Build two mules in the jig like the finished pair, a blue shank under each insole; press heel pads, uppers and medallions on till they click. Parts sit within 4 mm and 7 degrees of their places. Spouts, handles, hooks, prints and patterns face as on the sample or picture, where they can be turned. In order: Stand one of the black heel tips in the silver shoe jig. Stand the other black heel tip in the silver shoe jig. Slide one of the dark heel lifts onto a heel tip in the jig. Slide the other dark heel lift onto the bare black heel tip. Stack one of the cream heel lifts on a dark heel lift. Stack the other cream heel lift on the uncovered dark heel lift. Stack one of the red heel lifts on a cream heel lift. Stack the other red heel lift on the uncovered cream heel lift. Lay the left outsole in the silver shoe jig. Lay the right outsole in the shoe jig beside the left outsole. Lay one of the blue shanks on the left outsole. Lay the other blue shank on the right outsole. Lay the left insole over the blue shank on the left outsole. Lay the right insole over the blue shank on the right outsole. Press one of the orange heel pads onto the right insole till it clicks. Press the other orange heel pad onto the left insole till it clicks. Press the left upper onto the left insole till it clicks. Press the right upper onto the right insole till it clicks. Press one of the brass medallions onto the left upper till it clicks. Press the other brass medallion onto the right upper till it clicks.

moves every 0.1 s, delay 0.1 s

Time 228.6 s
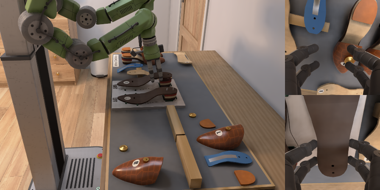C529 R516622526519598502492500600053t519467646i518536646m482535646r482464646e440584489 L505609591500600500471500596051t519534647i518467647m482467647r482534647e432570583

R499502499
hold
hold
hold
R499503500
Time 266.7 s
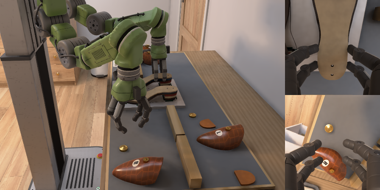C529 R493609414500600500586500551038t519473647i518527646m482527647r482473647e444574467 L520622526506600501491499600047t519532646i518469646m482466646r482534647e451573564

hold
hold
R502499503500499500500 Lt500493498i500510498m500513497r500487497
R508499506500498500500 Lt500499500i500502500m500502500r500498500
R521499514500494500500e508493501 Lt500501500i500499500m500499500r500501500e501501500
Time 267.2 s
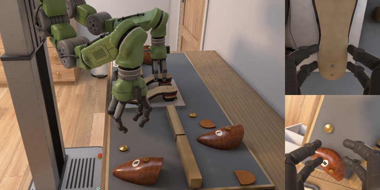C529 R494609415500600500585500552038t519473647i518527646m482527647r482473647e444574467 L520622526506600501491499600048t519533646i518469646m482466646r482535647e451573564

R535499521500491500500 Lt500501500i500499500m500499500r500501500
R547498527500488500500 Lt500502500i500498500m500498500r500502500
R553499531500486499500 Lt500502500i500498500m500498500r500502500
R555499533500485499500 Lt500506500i500493500m500494500r500505500
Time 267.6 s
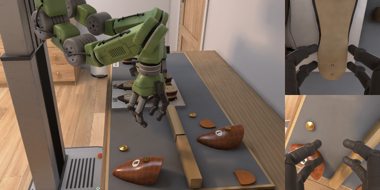C529 R509609424499600500577501564038t519473647i518527646m482527647r482473647e450572467 L520622526506600501491499600052t519535646i518467646m482463647r482537647e451573564

R556500534500485499500 Lm500496500r500504500
R556506533500485499500 L499495501
R556514533500485499500 L499489502t500499500i500499500m500502500r500498500
R556524533500485499500 L498477506500499500500i500501500
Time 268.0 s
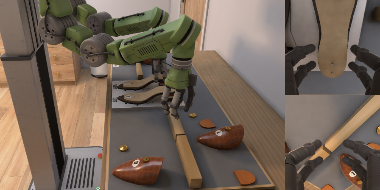C529 R530611436499600500564501577038t519473647i518527646m482527647r482473647e464572467 L520622526506600501491499600063t519540646i518461646m482459647r482540647e451573564

R555531533500486498500 L497468512500497500500
R549534530500487498500 L496468527500492501500
R542531526500488498500 L495475541500488501500
R528521518500492498500 L494486553500485501500
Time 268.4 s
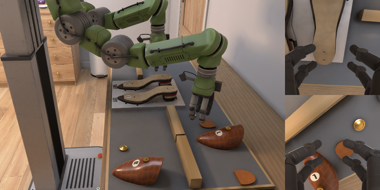C529 R554625450498600500545501589038t519473647i518527646m482527647r482473647e480574470 L519610534506600501484500599061t519538646i518461646m482461647r482538647e450568566

R514511510500496498500 L493494559500483501500
R504504503 L492499562500482501500
L493499562500482501500
L493500562500482502500e490503517
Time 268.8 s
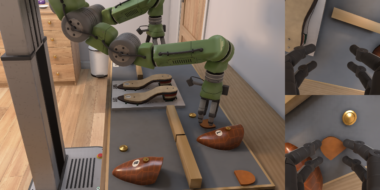C529 R561630454499600500540500592038t519473647i518527646m482527647r482473647e486572471 L516607557504600502461500592061t519538646i518462646m482461647r482538647e443567575

L493500562500482501500e493507515
L493501562500482501500e494506514
L492501562500483501500e496502513
L491501562500483501500e498500512
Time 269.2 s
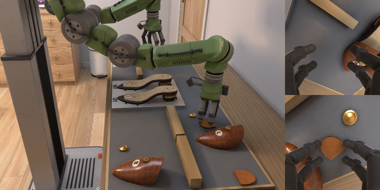C529 R561630454500600500540500592038t519473647i518527646m482527647r482473647e486574471 L514607583503600501439501579061t519538646i518462646m482461647r482538647e439569581

L490501561500482501500e500500512
L490501561500482501500
L490502561500482501500
L488503560500482500500
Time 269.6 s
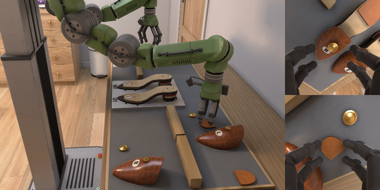C529 R560630454500600500540500592038t519473647i518527646m482527647r482473647e486574471 L510608605501600500423501564061t519538646i518462646m482461647r482538647e438568587

L485503558501483500500
L482502551501485500500
L482502542500487501500
L487501527500491500500
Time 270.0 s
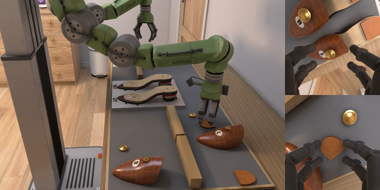C529 R561630454500600500540500592038t519473647i518527646m482527647r482473647e486574471 L503609630501600499409501542061t519538646i518462646m482461647r482538647e439568592

L493500514501495500500
L497499505
hold
hold
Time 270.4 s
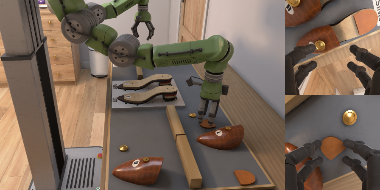C529 R561630454500600500540500592038t519473647i518527646m482527647r482473647e486574471 L501609636500600500407500536061t519538646i518462646m482461647r482538647e439568595

hold
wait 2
R499499499 L498500499
hold
hold
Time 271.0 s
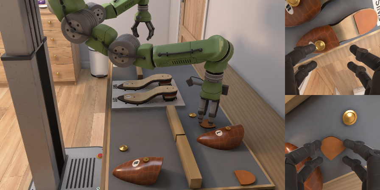C529 R561630454500600500540500592038t519473647i518527646m482527647r482473647e486574471 L501609635500600500407500536061t519538646i518462646m482461647r482538647e439568595

hold
R499505500
R498510500
R498511500
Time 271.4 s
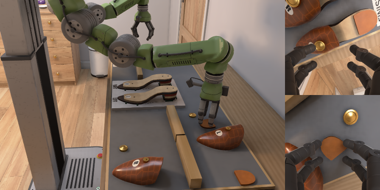C529 R560631454500600500540500592038t519473647i518527646m482527647r482473647e486574471 L501609635500600500407500536061t519538646i518462646m482461647r482538647e438568594

R499508500
hold
R499500500
hold
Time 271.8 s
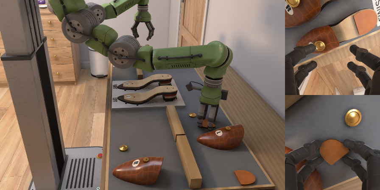C529 R560634453500600500540500592038t519473647i518527646m482527647r482473647e485575471 L501609635500600500407500536061t519538646i518462646m482461647r482538647e438568594

Rt500506500i500495500m500495500r500506500
Rt500512500i500489500m500489500r500512500
Rt500512500i500488500m500488500r500512500
Rt500501499i500498499m500498499r500503499
Rt500503497i500494497m500495497r500506496
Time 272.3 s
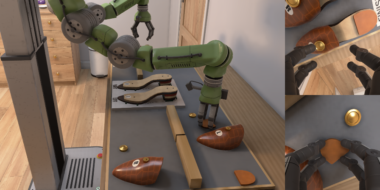C529 R560633453500600500540500592025t519481648i518523648m482521648r482479648e485575471 L501609635500600500407500536061t519538646i518462646m482461647r482538647e438568594

Rt500503497i500492496m500493496r500508496
Rt500504498i500490497m500492497r500510496
Rt500505498i500489496m500491496r500511496
Rt500506498m500490496r500512496
hold
Rm500490497
R499500500
R499498500501499500500
R497493504501495500500
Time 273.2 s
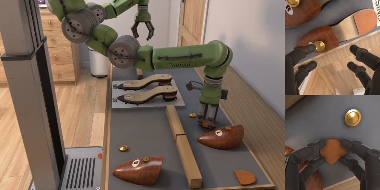C529 R560634454500600500540500592026t519481645i518523646m482521646r482478646e485575471 L501609635500600500407500536061t519538646i518462646m482461647r482538647e438568594

R494484510500488499500
R490476520500478499500
R486469529500468500500
R483467535500461500500
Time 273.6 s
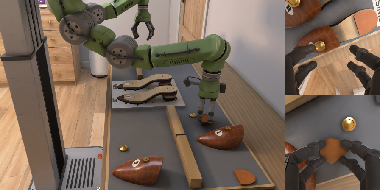C529 R559628458501600500524499597025t519481645i518523646m482521646r482478646e483575473 L501609635500600500407500536061t519538646i518462646m482461647r482538647e438568594

R483469538500457500500
R482476538500456501500
R482485538500456501500
R482492539500456501500
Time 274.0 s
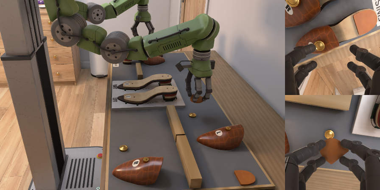C529 R552616473501600500466500594025t519481645i518523646m482521646r482478646e477573479 L501609635500600500407500536061t519538646i518462646m482461647r482538647e438568594

R482497539500456501500
R482499538500456500500
R482500538500456500500
R482499538500456500500
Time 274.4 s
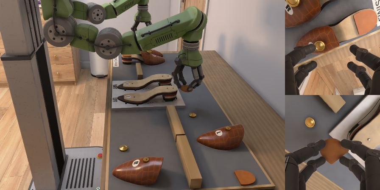C529 R544614489500600500417500556025t519481645i518523646m482521646r482478646e470572485 L501609635500600500407500536061t519538646i518462646m482461647r482538647e439568594

R482499538500457501500
R482499538501457501500
R482500537501456500500
R482500537501456500500
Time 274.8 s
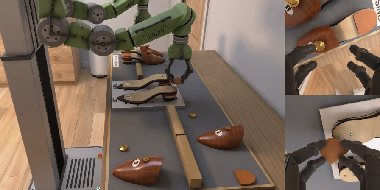C529 R537614505500600500400500496025t519481645i518523646m482521646r482478646e463570490 L501609635500600500407500536061t519538646i518462646m482461647r482538647e439568594

R482499537500457500500
R484500535500460500500
R486503530501465500500
R489504522501474500500
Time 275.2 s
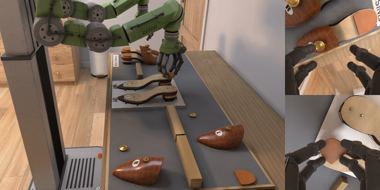C529 R530614520500600500421500439025t519481645i518523646m482521646r482478646e459569494 L501609635500600500407500536061t519538646i518462646m482461647r482538647e439568594

R493504512500484500500
R496503505500493500500
R498501501501498500500
hold
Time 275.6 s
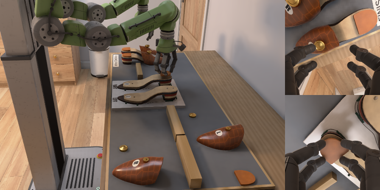C529 R527616527500600500440500420025t519481645i518523646m482521646r482478646e457569496 L501609635500600500407500536061t519538646i518462646m482461647r482538647e439568594

R500499499
hold
R500501499
R500503499500501500500
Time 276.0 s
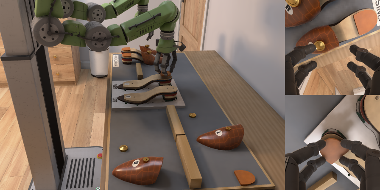C529 R527616527500600500440500420025t519481645i518523646m482521646r482478646e457569496 L501609635500600500407500536061t519538646i518462646m482461647r482538647e439568594

R500504499
R499505499e498501499
R499505499e498501499
Re500501499
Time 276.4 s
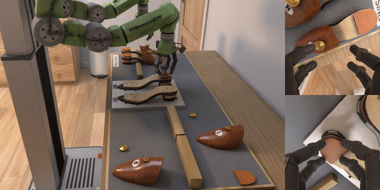C529 R527618527500600500439500421025t519481645i518523646m482521646r482478646e457570496 L501609635500600500407500536061t519538646i518462646m482461647r482538647e439568594

R499500500500500499500
hold
hold
R499502499
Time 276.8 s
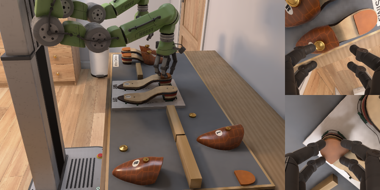C529 R527618527501600500439501421025t519481645i518523646m482521646r482478646e457570496 L501609635500600500407500536061t519538646i518462646m482461647r482538647e439568594

R499505499
R499508499
R499511499
R499514499
R499516498500500501500
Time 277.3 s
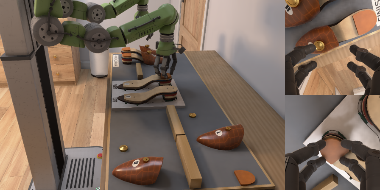C529 R527619527502600501439502421026t519481645i518523646m482521646r482478646e457570496 L500609635500600500407500536061t519538646i518462646m482461647r482538647e439568595

R498517498
R498517498
hold
hold
R498511498
